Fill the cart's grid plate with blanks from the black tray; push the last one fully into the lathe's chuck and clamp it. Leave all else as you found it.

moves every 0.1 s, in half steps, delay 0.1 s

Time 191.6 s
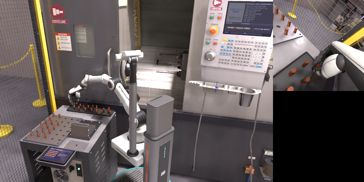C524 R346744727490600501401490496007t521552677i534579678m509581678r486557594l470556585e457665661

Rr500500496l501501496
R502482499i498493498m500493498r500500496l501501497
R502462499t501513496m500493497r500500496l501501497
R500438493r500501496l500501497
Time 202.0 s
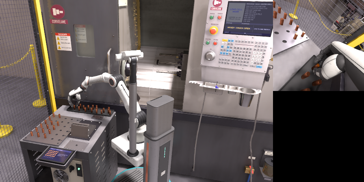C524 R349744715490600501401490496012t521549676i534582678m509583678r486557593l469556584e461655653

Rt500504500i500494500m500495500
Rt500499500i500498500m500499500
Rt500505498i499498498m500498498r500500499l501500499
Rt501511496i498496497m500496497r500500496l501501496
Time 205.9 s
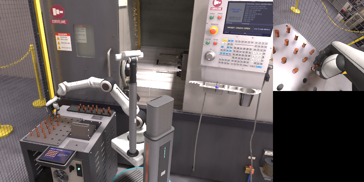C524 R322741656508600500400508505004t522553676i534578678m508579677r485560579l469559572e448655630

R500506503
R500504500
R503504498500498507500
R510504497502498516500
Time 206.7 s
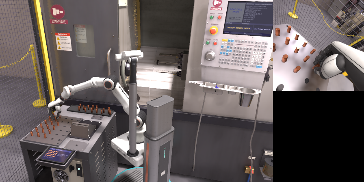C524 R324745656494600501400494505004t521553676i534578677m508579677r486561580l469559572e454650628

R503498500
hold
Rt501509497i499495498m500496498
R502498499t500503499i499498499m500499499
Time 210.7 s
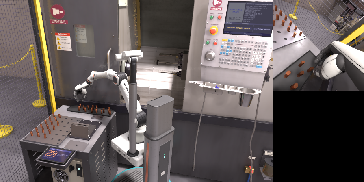C524 R362733724490600501401490496018t521547677i533586679m509586678r486557593l470555584e469651654

R504534492
R502536493
R504536495
R502528499t500503500i500496500m500496500
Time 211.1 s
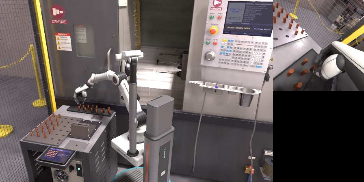C524 R363741722490600501401491496018t521547677i533586679m509586678r486557593l470555584e468652654

R503516500t500505500i500493500m500494500
R503506500t500505500m500494500
Rt500505500i500493500m500494500
R502498499t500503499i500497499m500498499
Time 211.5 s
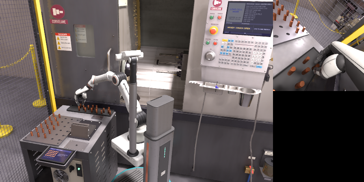C524 R363744723490600501401490496009t522551677i533580679m509581679r486557593l470555584e468652655

Rt501508497i499495498m499496497r500500498l500501498
Rt501514495i499494497m499494496r500500496l501500496
Rt501515495i498493497m499493497r500500496l501501496
R502494499t501515495i498492497r500500496l501501496
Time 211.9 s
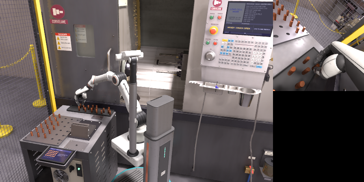C524 R363744723490600501401491496005t522553676i534579678m509579677r486557590l470556582e468652655

R502482499r500500496l501501496
R502466499r500501496
R500444497r500501496l500501497
R498432491r500501496l500501497
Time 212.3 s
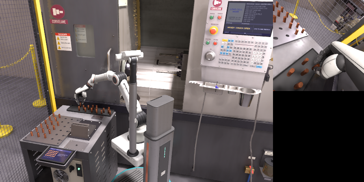C524 R363739722490600501401490496005t521553676i534579678m508579678r486557586l470557577e468652654

R492438473
R485452454500500497500r499501497l500501497
R477474432500500493500
R469488416500500493500r499502498l500501498
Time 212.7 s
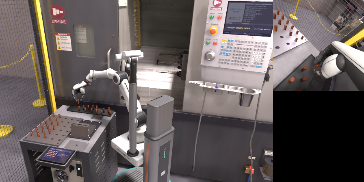C524 R360728715491600501400492496005t521553676i534579678m508579678r486558581l469558573e470648649

R465498406500500493500
R464498402501498494500
R466498405501498494500r500502499
R467498402500500493500
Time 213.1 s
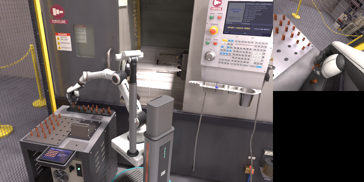C524 R352728695497600501400497496004t521553676i534579678m508579678r486560580l469559572e469645641

R466498405500500493500
R465498404501500494500
R466498405499500496500
R466498405498500494500
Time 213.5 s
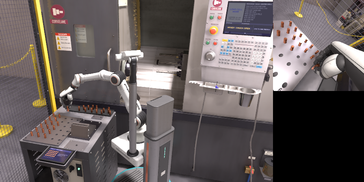C524 R345728674502600502400502496004t521553676i534579678m508579678r486561580l469559572e467643633

R468502411500500493500
R472510423
R481528444499498498500
R490542467
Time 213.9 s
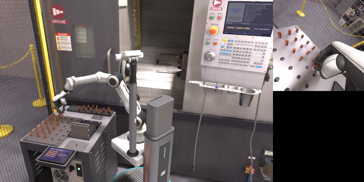C524 R338730655507600501400507496004t521553676i534579678m508579678r486561580l469559572e463644628

R498546484
R502534496
R503516500
R503502500500500500500
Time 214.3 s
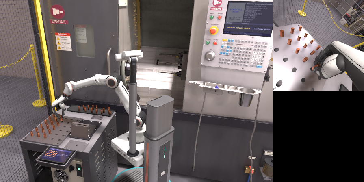C524 R337739652507600501400507496004t521553676i534579678m508579678r486561580l469559572e460646627

hold
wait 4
R504496502
hold
hold
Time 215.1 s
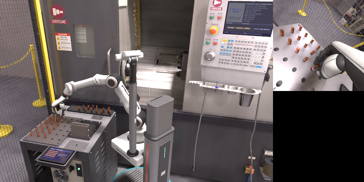C524 R337739652507600501400507496004t521553676i534579678m508579678r486561580l469559572e460646627

hold
R503504498
R505512496
R503512498
R501508502
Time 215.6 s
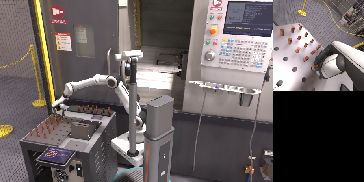C524 R337741652507600501400507496004t521553676i534579678m508579678r486561580l469559572e460646627

R500504500
R500504500
R504504499499500508500
R512506499499500516500
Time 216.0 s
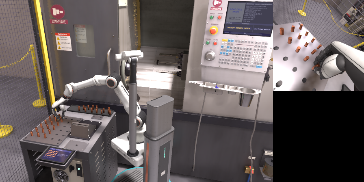C524 R336742652507600501400507496004t521553676i534579678m508579678r486561580l469559572e459646627

R519508498500500523500
R518510501498500524500
R514506502499500516500
hold
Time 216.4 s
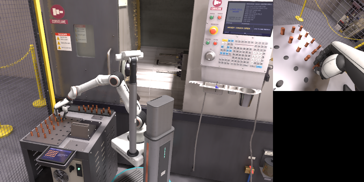C524 R338745652493600500400493496004t521553676i534579678m508579678r486561580l469559572e465642627

hold
hold
R503500500t501510497i499493498m500495498
Rt500503499i500498499m500498499
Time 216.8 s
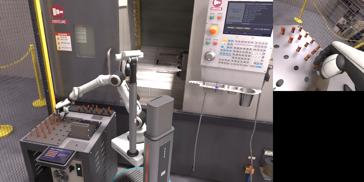C524 R339745652491600500401491496004t521553676i534579678m508579678r486561580l469559572e466642626

R503500500t500499500i500501500m500501500
R503498500t500499500i499502500
R503484500t500498500i499502500m500502500
R503468500t500498500i500502500m500503500
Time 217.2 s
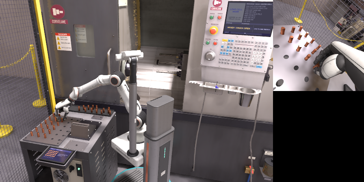C524 R339745652491600500401491496008t521551676i534581678m508581678r486561580l469559572e466642627

R504448505t500496500i500504500m500505500
R508440511500502500500
R516448531500504500500t500499500i500504500r500499502l500499502
R524466552500506500500t501500500r500499505l501497508
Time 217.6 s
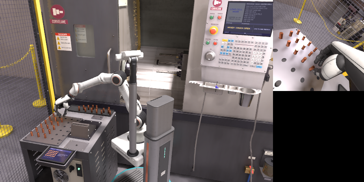C524 R340735654490600500401490497017t521547676i533585678m508586678r486561580l469559572e469640626

R532484573500506500500r500498505l500499506
R539494586500506500500t500499500m501500500r500497509l500499504
R541500592500508500500r500498507l500500502
R543500593500510500500r500501505l501500502
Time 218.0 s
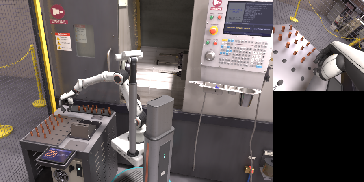C524 R346732671490600501401490501018t521547676i534586678m509586678r486558588l469557579e473639629

R544498595500510500500r500500503l501500502
R544498595500508500500l501500502
R543498593502508499500r500499502l500500502
R541498592502508499500l500500502
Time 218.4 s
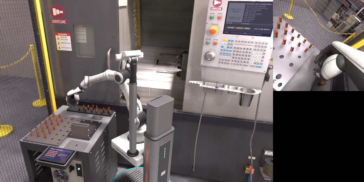C524 R355732691490599501401490508018t521547676i534586678m509586678r486557593l470557581e474640634

R536496581502508499500l500500502
R531500564502506499500
R521502544502504499500l501499501
R515506526
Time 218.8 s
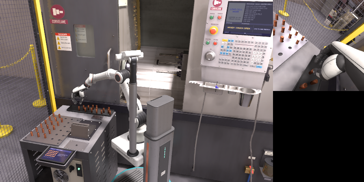C524 R362732708490600502401490513018t521547676i534586678m509586678r486557593l469557584e475642640

R507504512501502502500l501499501
R502500503501502502500
hold
hold
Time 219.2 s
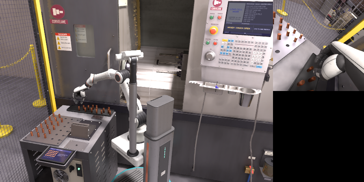C524 R363733710490599502401490514018t521547676i534586678m509586678r486557594l470555585e475642642

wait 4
R502498499
hold
hold
R501508494
R501522492
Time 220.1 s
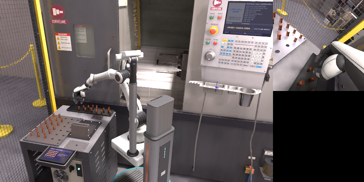C524 R363733710490599502402490514018t521547676i534586678m509586678r486557594l470555585e475642642

R502532489
R501536492502498499500
R502532496
R502526499500500500500t500502501i500496500m500497500
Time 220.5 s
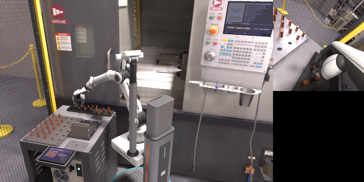C524 R363741708491600503401491513018t521547676i534586678m509586678r486557594l470555585e473643642

R503516500t500504501i500494500m500495500
R503506500t500505500i500494500m500495500
Rt500506500i500494500m500494500
Rt500506500i500494500m500498500
